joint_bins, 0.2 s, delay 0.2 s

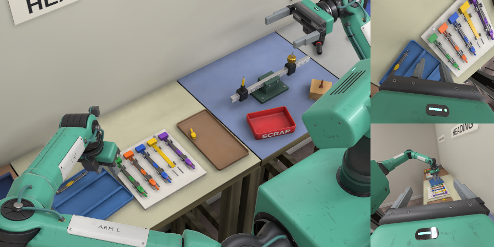R joints 34 42 2 104 -55 81 -41, 545 -273 1113, 9 99 -7, 100 -9 -4, 110. L joints 105 50 -119 101 -73 60 -8, 599 251 859, 3 -26 -96, -77 -62 14, 39. Torso joints 553. Camera -286 624 2043, 56 -39 -73, -58 -82 0

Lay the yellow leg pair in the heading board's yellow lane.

128 128 128 128 128 128 128 255 117 133 137 112 140 130 69 89 129
